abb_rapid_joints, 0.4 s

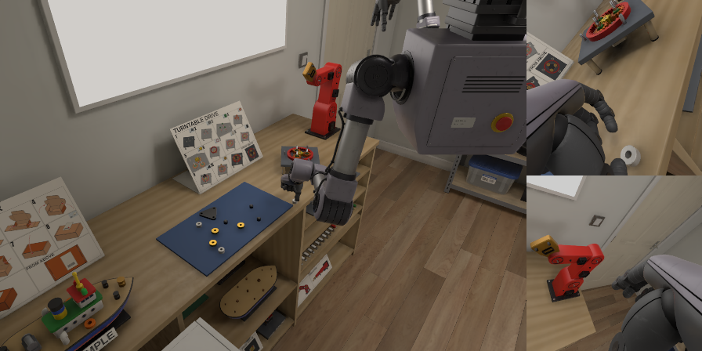R joints 78 -23 73 161 115 -172, 621 38 644, 0 0 -100, 100 0 0, 96, tips 15 -12 123, 26 105 124, 5 106 125, -16 106 122, -40 102 103. L joints -21 12 102 1 -44 18, 356 353 34, 1 0 -100, -98 -17 -1, 18, tips 16 -23 108, 23 -68 109, 5 -44 74, -11 -39 66, -27 -37 60. Torso joints 762. Base. Camera -810 491 891, 84 -1 -54, -1 -100 0
T_ROB_R: MoveAbsJ [78.1,-23.3,72.5,160.9,114.8,-172.5], vmax, fine, tool0;
T_ROB_R: g_MoveTo 96.0;
T_ROB_R: Set_thumb [15.0,-12.0,123.1];
T_ROB_R: Set_index [25.9,105.4,124.4];
T_ROB_R: Set_middle [5.0,106.3,125.3];
T_ROB_R: Set_ring [-16.1,106.2,121.7];
T_ROB_R: Set_little [-39.7,102.0,103.2];
T_ROB_L: MoveAbsJ [-21.4,12.1,101.5,0.5,-43.6,17.8], vmax, fine, tool0;
T_ROB_L: g_MoveTo 17.6;
T_ROB_L: Set_thumb [15.6,-23.3,108.2];
T_ROB_L: Set_index [22.8,-68.1,109.2];
T_ROB_L: Set_middle [5.0,-43.6,73.7];
T_ROB_L: Set_ring [-11.3,-39.5,65.8];
T_ROB_L: Set_little [-27.0,-37.5,59.5];
Set_torso [761.7];
Set_base [0.0,0.0,0.0];

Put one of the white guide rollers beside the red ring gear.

T_ROB_R: MoveAbsJ [78.0,-23.3,72.6,160.8,114.8,-172.5], vmax, fine, tool0;
T_ROB_L: MoveAbsJ [-21.4,11.9,101.4,0.3,-43.5,17.9], vmax, fine, tool0;
T_ROB_L: g_MoveTo 17.1;
T_ROB_L: Set_thumb [15.6,-24.2,108.8];
T_ROB_L: Set_index [22.9,-68.0,109.2];
T_ROB_L: Set_middle [5.0,-43.6,74.8];
T_ROB_L: Set_ring [-11.3,-39.2,66.1];
T_ROB_L: Set_little [-26.8,-37.8,60.0];
